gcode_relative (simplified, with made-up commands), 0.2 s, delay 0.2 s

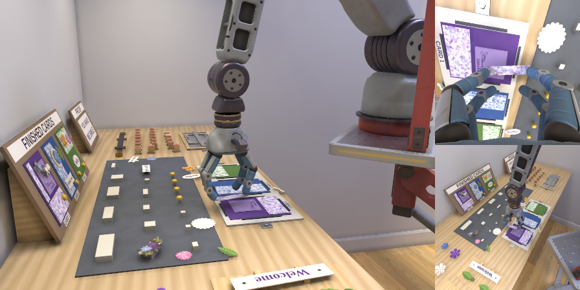R 543 308 41, 0 -1 -100, 60 80 0, 63, tips 18 -38 146, 18 40 146, -18 29 146, -18 -29 145. Base. Camera 142 1018 351, 50 -83 -24, -86 -52 0

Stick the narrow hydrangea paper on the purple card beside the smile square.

G91 G1 X-14.2 Y3.0 Z-7.2 A0.0 B0.1 C-3.2 S47.9
